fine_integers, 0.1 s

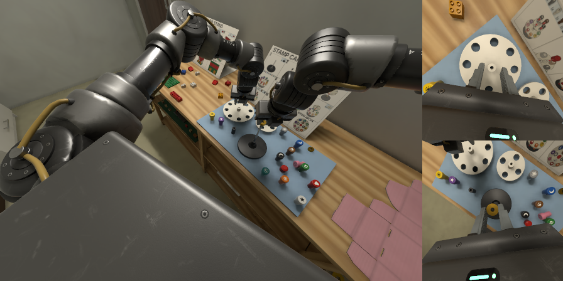R 514 62 199, 33 19 -93, 50 -87 0, 25. L 690 224 86, 35 15 -93, 38 -92 0, 36. Camera 110 38 597, 47 30 -83, 54 -84 0
51411,6237,19886,-28894,-7698,-5624,2468,68966,22418,8600,-29508,-5837,-5758,3573

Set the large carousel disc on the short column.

51460,6203,19567,-28892,-7699,-5624,1982,68981,22409,8621,-29506,-5836,-5757,3573
